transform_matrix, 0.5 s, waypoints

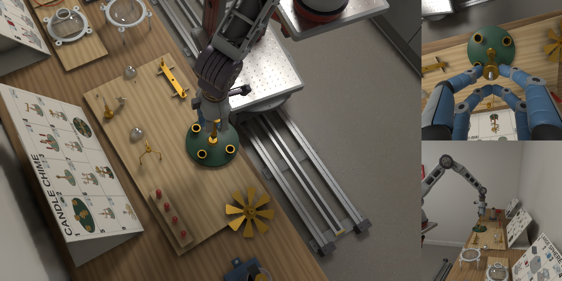R 521 -498 169, 0 0 -100, 100 -7 0, 19, tips 18 -19 146, 18 17 146, -18 5 145, -18 -4 145. Base. Camera 928 -747 1143, -34 22 -92, 39 92 7
matrix: 0.070 0.998 0.004 0.521 0.998 -0.070 -0.001 -0.498 0.000 0.004 -1.000 0.169; gripper: 0.019; thumb: 0.018 -0.019 0.146; index: 0.018 0.017 0.146; middle: -0.018 0.005 0.145; ring: -0.018 -0.004 0.145
base: 0.000 0.000 0.000

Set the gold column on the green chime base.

matrix: 0.069 0.998 -0.003 0.519 0.998 -0.069 -0.002 -0.498 -0.003 -0.003 -1.000 0.156; gripper: 0.004; thumb: 0.018 0.003 0.136; index: 0.018 -0.014 0.130; middle: -0.018 -0.023 0.128; ring: -0.018 0.024 0.127
